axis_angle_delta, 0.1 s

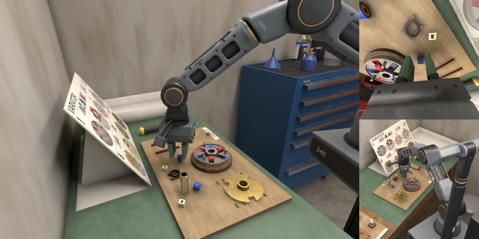R 602 -99 55, 0 0 -100, 95 -33 0, 27. Camera 632 417 403, -7 -90 -42, -99 10 -5

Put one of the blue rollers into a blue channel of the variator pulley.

position: 0.1 0.1 -0.6
